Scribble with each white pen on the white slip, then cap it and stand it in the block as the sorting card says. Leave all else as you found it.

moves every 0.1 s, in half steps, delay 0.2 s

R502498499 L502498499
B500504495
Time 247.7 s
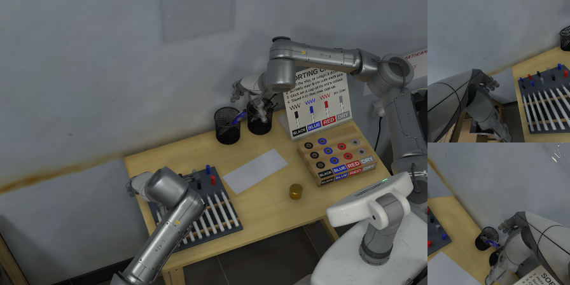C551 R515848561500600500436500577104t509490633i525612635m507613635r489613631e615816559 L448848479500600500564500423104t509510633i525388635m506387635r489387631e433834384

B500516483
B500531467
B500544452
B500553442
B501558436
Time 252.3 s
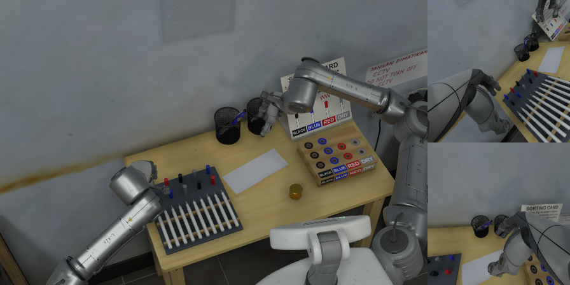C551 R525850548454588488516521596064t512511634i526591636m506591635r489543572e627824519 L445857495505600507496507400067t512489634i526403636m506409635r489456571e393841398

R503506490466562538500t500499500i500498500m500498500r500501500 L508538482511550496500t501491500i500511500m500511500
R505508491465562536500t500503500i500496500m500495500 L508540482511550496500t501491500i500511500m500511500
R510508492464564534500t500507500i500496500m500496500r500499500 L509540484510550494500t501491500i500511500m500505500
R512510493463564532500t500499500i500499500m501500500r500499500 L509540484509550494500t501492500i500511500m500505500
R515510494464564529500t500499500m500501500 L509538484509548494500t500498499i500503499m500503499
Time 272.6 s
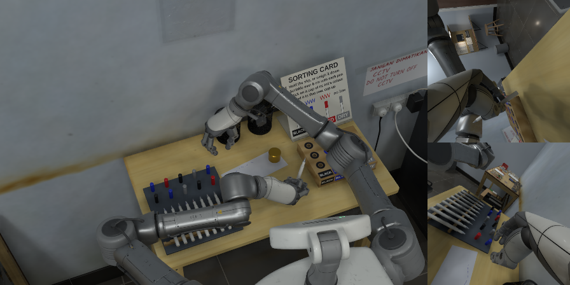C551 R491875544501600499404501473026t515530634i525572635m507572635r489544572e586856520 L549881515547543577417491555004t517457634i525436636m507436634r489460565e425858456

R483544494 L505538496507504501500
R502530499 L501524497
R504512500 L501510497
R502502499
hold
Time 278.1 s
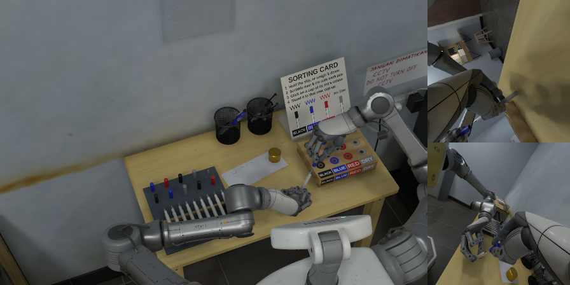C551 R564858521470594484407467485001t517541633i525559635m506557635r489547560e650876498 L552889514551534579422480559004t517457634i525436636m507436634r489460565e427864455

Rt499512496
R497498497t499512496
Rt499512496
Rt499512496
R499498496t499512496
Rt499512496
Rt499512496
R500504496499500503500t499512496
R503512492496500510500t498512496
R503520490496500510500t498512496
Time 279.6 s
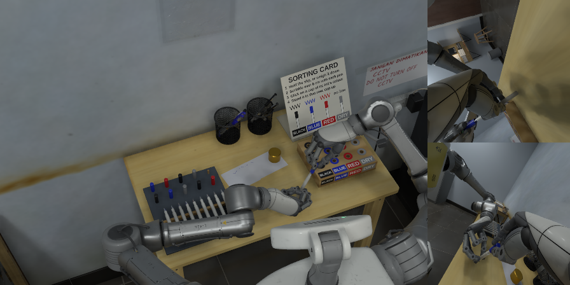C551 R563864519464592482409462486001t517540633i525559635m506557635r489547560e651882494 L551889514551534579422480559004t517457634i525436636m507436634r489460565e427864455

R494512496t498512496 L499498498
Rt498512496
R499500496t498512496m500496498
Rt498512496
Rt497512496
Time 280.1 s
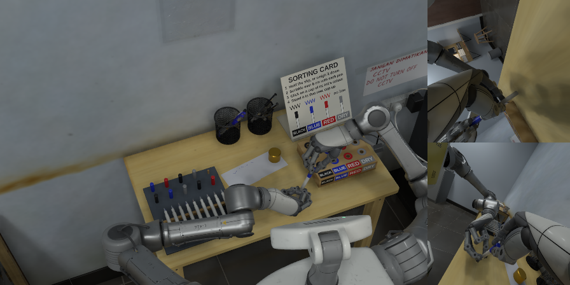C551 R561868519464592482409462486001t517540633i525558635m506557635r489547560e650885492 L552889514551534579422480559004t517457634i525436636m507436634r489460565e427864455

Rt499506498i499496498m500498499
Rt500501500i500499500m500499500
Rt500499500i500501500m500501500
hold
Rt500499500i500501500m500501500
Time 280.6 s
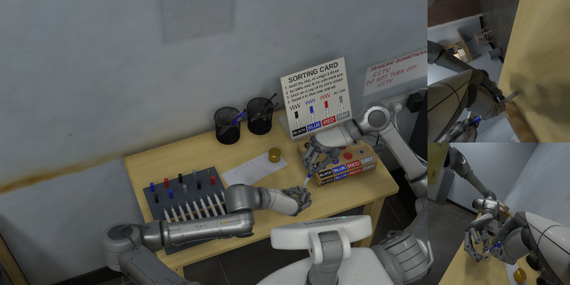C551 R561868519464592482409462486003t517539634i526559636m506557635r489547560e650885492 L551889514551534579422480559004t517457634i525436636m507436634r489460565e427864455

Ri500501500m500502500
Rt499496500i500505500m500505500
Rm500506500
Ri499504500
Ri500503500m500504500r500498505
R502492499
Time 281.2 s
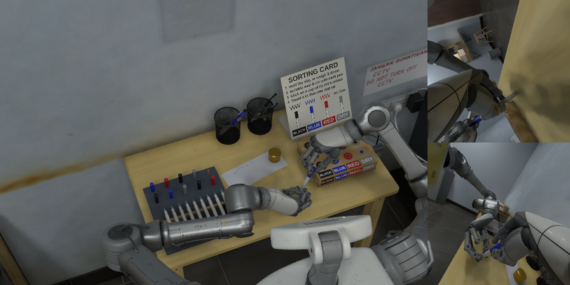C551 R561868519464592482409462486011t516536634i526564635m506562635r489547560e650885492 L551889514551534579422480559004t517457634i525436636m507436634r489460565e427864455

R505480502501500497500r500499506
R508472503502500495500t500500501m501501501r500499506
R510472504504500494500r500499505
R514482507r500498504
R517496510501500497500r500499502
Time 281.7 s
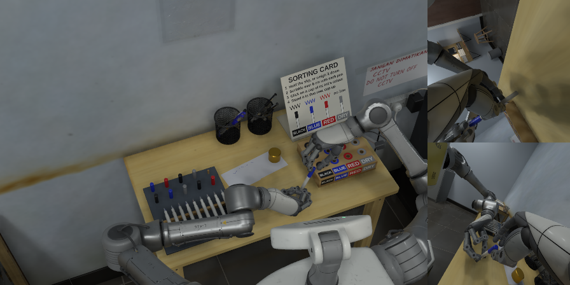C551 R562865520466592482408463486016t516534634i526567635m506566635r489545567e650882494 L552889514551534579422480559004t517457634i525436636m507436634r489460565e427864455

R516506509
R509508505t500499500
R500510500
R491514495
R486514493
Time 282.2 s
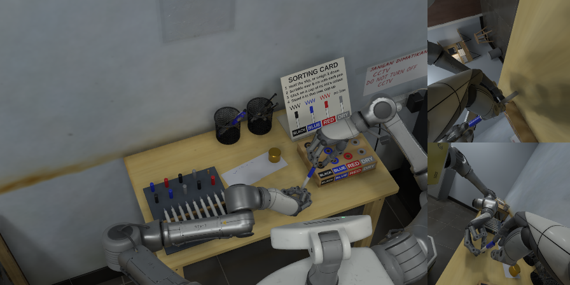C551 R566864522468593484407465485016t516534635i526567635m507567636r489543571e652880494 L552889514551534579422480559004t517457634i525436636m507436634r489460565e427864455

R484514493
R487516494i501505502
Ri501508503
Ri502511504
Ri502513505
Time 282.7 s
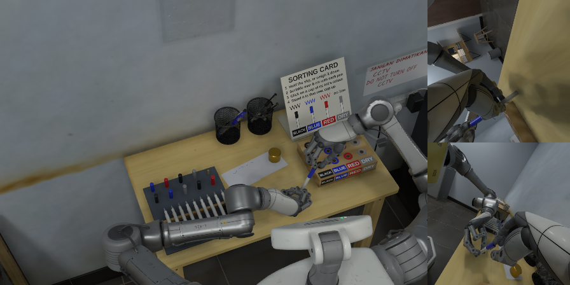C551 R564866522467593483408465485013t516534635i524559632m507567636r489543571e651881494 L552890514551534579422480559004t517457633i525436636m507436635r489460565e427864455

Ri502515505
R499508496i502516505
R506500500i503517505
R509494501i503516504
R506490498e497498503
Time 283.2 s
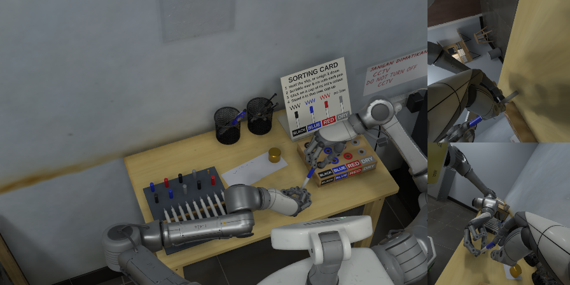C551 R565865522467593483408465485016t516534635i525565635m507567636r489543571e652881494 L551890514551534579422480559004t517457634i525436636m507436635r489460565e427864455

R497488493
R483486485i499497499
R478494483i498491498
R482508488i498490498
R488520492
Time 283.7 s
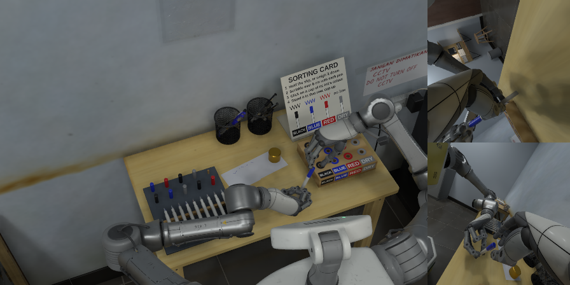C551 R564863521468593484407466485022t516534635i527576637m507567636r489543571e651880495 L552889514551534579422480559004t517457634i525436636m507437634r489460565e427864455

R488528492i500497499
R490524491
hold
hold
R499498498
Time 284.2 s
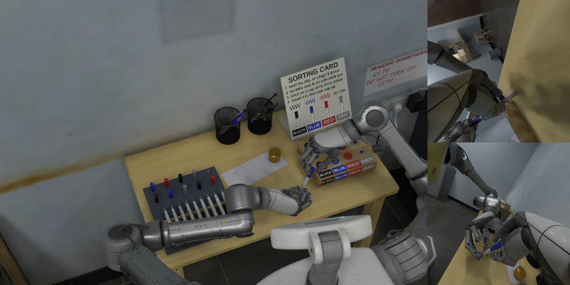C551 R561869519468593484407466485017t516533635i526567635m507567636r489543571e650883493 L552889514551534579422480559004t517457633i525436636m507437634r489460565e427864455

hold
Rt501504500i500497500m500496500 Lt503486495i499509497m500506498
Rt501506500i500495500m500494500 Lt500501500i500501500m500501500
Li500499500m500499500
Rt501505500i500495500m500494500
Rt501505500i500495500m500494500 Lt500499500i500499500m500499500
Rt500500499i500495500m500499499 Lt500500499i500499500m500499500
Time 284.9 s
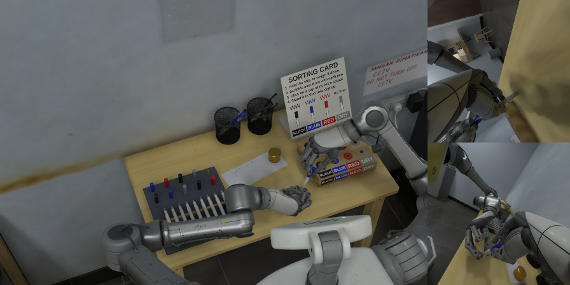C551 R561869519468593484407466485008t516538635i526563635m507562636r489543571e651883493 L552889514551534579422480559007t517459634i525435637m507436635r489460565e427864455

Rt500500499i500494500 Lt499504499i499495499m500495499
Rt501508498i499498499m499495498 Lt499508500i500496499m500494500r500498503
Rt502515496i498497498m499492497r500500497 Li500498499m500496500r500498504
Rt502516496 Lt499504501i501501500m500499501r500498504
Rt501513496i499495498r500500497 Lm500502501r500498504
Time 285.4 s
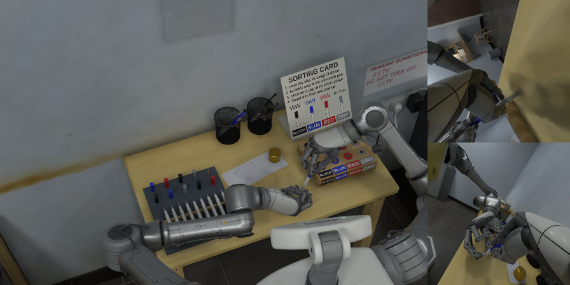C551 R561869519468593484407466485004t516538635i526557636m507560635r489543571e651883493 L552889514551534579422480559016t516463633i524431636m507431634r489460566e427864455

Rt501512496r500500497
Rt501511496r500500497 L494492490m500502500
Rt501511496r500500497 L487482477
R503490503t501511496r500501497 L471472471493494499500
R513478512t501512496r500501497 L452466472477486496500
